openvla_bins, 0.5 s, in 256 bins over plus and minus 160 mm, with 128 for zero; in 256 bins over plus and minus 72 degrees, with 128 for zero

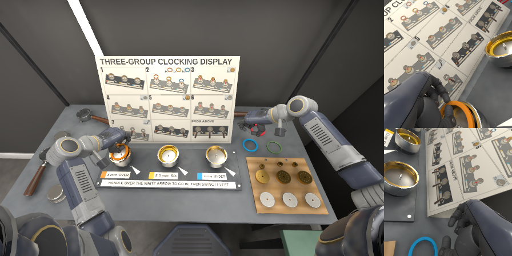R 247 20 713, 0 60 80, -85 -42 31, 9, tips 17 30 106, 18 64 108, 6 43 74, -10 40 66, -21 39 59. L -280 73 685, 8 43 90, -51 79 -34, 0, tips 18 -35 106, 19 -53 108, 7 -45 63, -10 -42 56, -22 -42 51. Base. Head 0 53. Camera 660, 0 -60 -80

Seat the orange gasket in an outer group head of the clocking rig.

128 128 128 128 128 128 23 128 128 128 128 128 128 128 128 128 128 128 128 128 128 128 128 133 133 135 131 125 2 128 128 129 128 129 127 128 128 128 128 128 128 128 128 128 128 128 128 128 128
